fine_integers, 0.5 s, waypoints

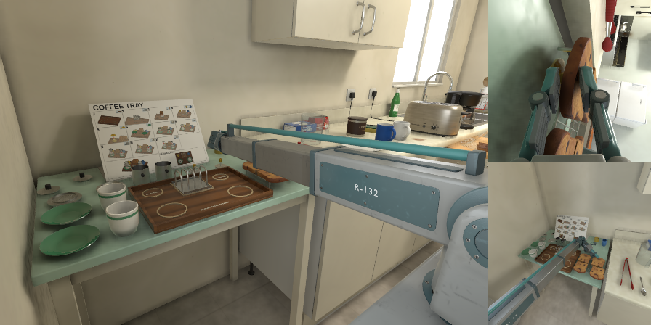R 842 -287 43, -48 -81 -34, -17 -29 94, 22. Base. Camera 20 427 398, 77 -55 -33, -58 -82 1
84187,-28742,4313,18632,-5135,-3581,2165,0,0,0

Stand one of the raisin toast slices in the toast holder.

84129,-28913,5498,18679,-5165,-3539,1252,-1,-8,0
